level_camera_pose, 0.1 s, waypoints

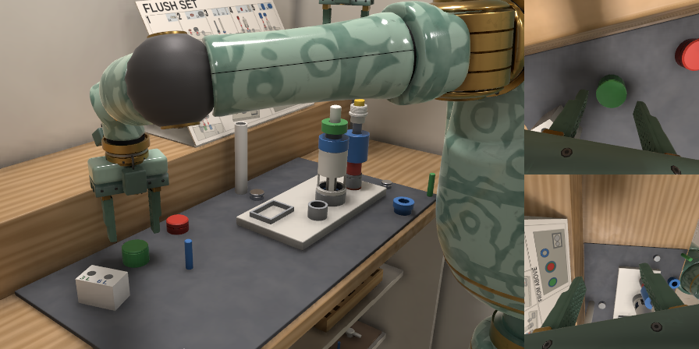R 183 184 1250, 0 100 0, 93 -1 -36, 68. L -200 415 787, 0 100 0, 90 0 44, 58. Base. Camera 483, 0 38 93, 100 -1 0
R546546563500600500593499464068 L450604447500600500590500544058 B500500500

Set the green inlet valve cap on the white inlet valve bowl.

R546546562 L450610447500600500589500545058
